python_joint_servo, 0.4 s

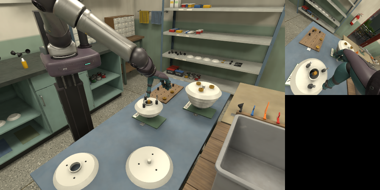R joints 9 61 46 91 0 30 -81, 488 305 182, -1 5 -100, -9 99 5, 96, tips 15 -12 123, 21 106 124, 4 106 125, -12 100 123, -28 98 105. Torso joints 833. Base. Camera 1017 -152 577, -70 49 -51, 59 81 -3
arm.servo_j([0.163, 1.063, 0.810, 1.587, 0.002, 0.527, -1.406])
arm.gripper.move(0.096)
arm.move_thumb(0.015, -0.012, 0.123)
arm.move_index(0.021, 0.106, 0.124)
arm.move_middle(0.004, 0.106, 0.125)
arm.move_ring(-0.012, 0.100, 0.123)
arm.move_little(-0.028, 0.098, 0.105)
torso.move(0.833)
base.move(0.000, 0.000, 0.000)

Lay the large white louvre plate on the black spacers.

arm.servo_j([0.170, 1.061, 0.812, 1.590, 0.002, 0.530, -1.408])
arm.gripper.move(0.086)
arm.move_thumb(0.015, 0.000, 0.124)
arm.move_index(0.021, 0.095, 0.125)
arm.move_middle(0.004, 0.097, 0.125)
arm.move_ring(-0.013, 0.098, 0.122)
arm.move_little(-0.028, 0.093, 0.108)
